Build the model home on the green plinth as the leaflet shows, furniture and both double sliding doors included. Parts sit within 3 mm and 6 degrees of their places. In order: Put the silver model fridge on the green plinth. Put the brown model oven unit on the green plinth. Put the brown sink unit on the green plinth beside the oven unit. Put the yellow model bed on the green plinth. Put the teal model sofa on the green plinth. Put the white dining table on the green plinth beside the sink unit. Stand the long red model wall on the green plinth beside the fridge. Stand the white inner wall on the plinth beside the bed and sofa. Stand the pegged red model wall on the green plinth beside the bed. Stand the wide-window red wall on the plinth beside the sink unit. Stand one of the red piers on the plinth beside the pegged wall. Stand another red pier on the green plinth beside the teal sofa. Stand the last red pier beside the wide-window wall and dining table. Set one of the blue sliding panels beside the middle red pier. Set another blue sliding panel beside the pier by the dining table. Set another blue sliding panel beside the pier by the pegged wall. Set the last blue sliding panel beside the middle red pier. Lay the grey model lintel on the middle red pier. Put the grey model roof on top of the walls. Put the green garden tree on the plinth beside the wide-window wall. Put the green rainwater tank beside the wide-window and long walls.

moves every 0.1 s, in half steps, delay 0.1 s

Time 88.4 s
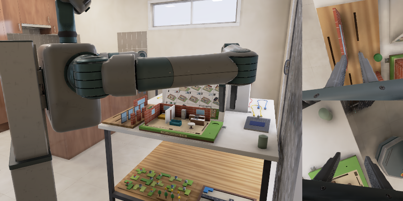C514 R586579504500600500416500446066e562520423 L481590657500600499589500454032e402526625

L489560535
L496556511e511518498
L500550500e511514498
L500542498
L501528496
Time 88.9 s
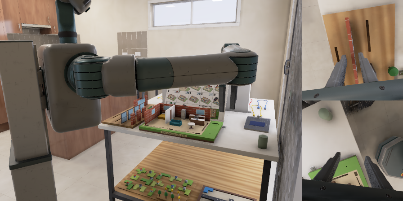C514 R586579504500600499416500446066e562520423 L478604666500600500589500454032e404530625

hold
hold
hold
L498496498
L498496498500500500468
hold
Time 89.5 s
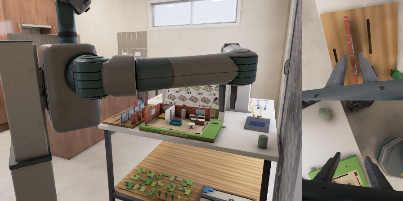C514 R586579504500600499416500446066e562520423 L479608666500600500589500454032e404531624

hold
hold
L498494498
L498482498
L501464496
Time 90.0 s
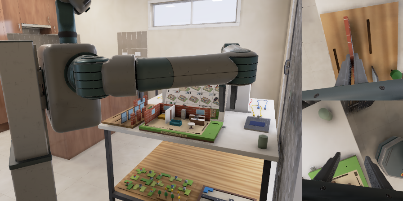C514 R586579504500600499416500446066e562520423 L479607666500600500589500454007e404531624

L501432494
L507402487
L517378473
L533370453
L551378432
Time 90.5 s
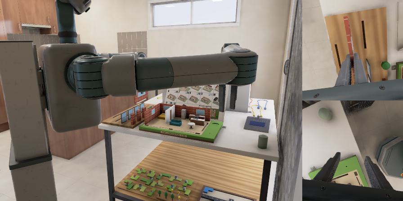C514 R585579504500600499416500446066e562520423 L481589664500600500589500454007e404526625

L565394416
L575414402
L581428395
L586444390e576472484
L589456386
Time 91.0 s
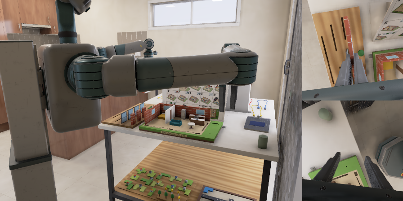C514 R586579504500600499416500446066e562520423 L497568644500600500589500454007e414517623

L592466381
L592474381
L592482379
L592490381
L592496381
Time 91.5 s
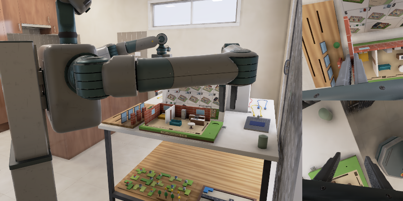C514 R586579504500600499416500446066e562520423 L518562618499600500589501454007e433513618

L592500381
L594504381
L594508381
L592514381
L591518383
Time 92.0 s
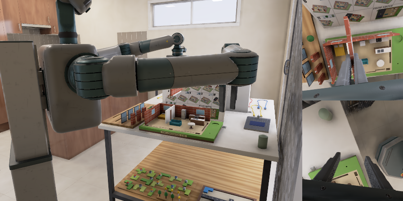C514 R586579504500600499416500446066e562520423 L540564592499600500589501454007e455512607

L591522383
L589528384
L589534384
L586540388
L578552397
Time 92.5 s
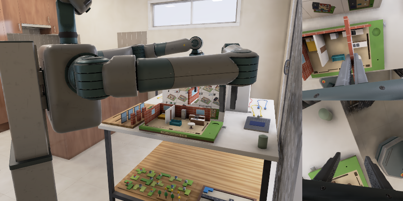C514 R586579504500600500416500446066e562520423 L561570565499600500589501454007e478514588

L565564413
L541578445
L519584477
L500590498
L495586503
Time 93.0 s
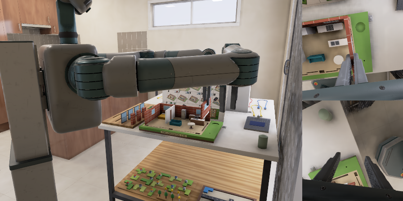C514 R586579504500600500416500446066e562520423 L573587551499600500589501454007e490522572

L495572503
L496552501
L498526500
L496510499
hold
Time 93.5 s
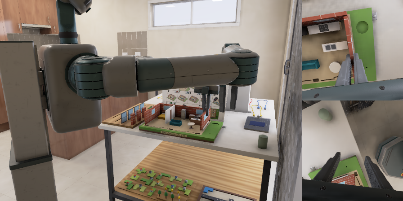C514 R586579504500600500416500446066e562520423 L573601551500600500589500454007e490531572

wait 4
L496496501
hold
hold
L496496501
hold
hold
L497500504505500497500
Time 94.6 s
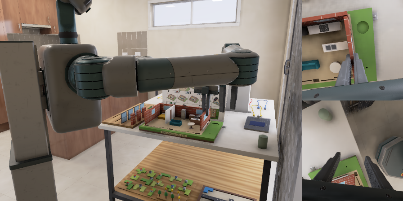C514 R586579504500600500416500446066e562520423 L573601551500600500589500454007e490531572

L499504506507500495500
L499508504507500495500
L498510502
L498508500
L496504499
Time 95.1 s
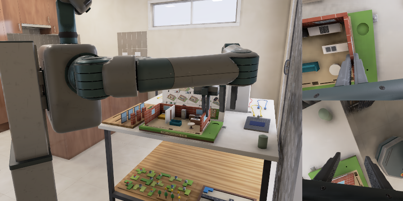C514 R586579504500600500416500446066e562520423 L573602552502600504589500454007e489531573

L496500497
L494498497
L494500497
L496502499
L498504502496500501500
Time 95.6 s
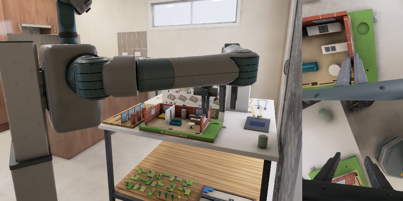C514 R586579504500600500416500446066e562520423 L573603552502600504589500454007e489532573

L499506504493500503500
L499506504493500503500
L497504504
L498502502
hold
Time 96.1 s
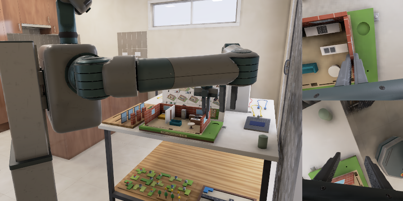C514 R586579504500600500416500446066e562520423 L573605552500600500589500454007e490533572

hold
L496500501502500500531
hold
hold
L498498500
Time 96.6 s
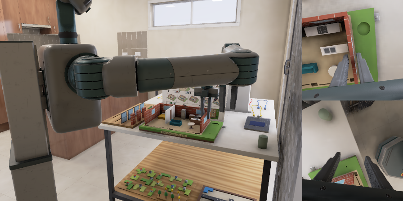C514 R586579504500600500416500446066e562520423 L573605553500600500589500454037e490533572

L498492500
L498472500
L494448499
L485428503
L468420508
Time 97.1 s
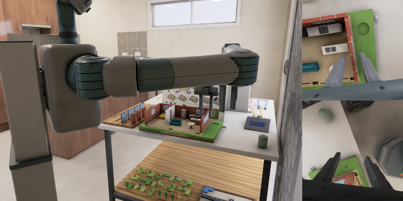C514 R586579504500600500416500446066e562520423 L573602552500600501589500454038e490531572

L431430520
L395446527
L369466536
L360478539e402492608
L358486538498500502500e398496597
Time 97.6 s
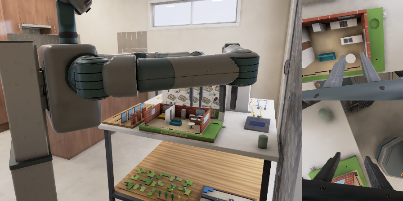C514 R586579504500600500416500446066e562520423 L557588557501600501589500454038e478524589

L357492536e396498590
L357498534
L359500537
L359504537
L359506537
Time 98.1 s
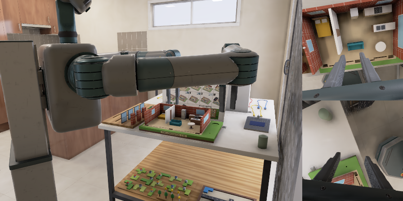C514 R586579504500600500416500446066e562520423 L526586565501600501589499454038e453523610

L359510537
L359512535
L359518535
L361524535
L367532534
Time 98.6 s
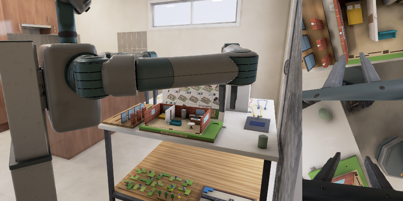C514 R586579504500600500416500446066e562520423 L491589574501600500589499454038e417526623

L378542530
L411552520e411516506
L447558510e451516501
L479558502
L494556499
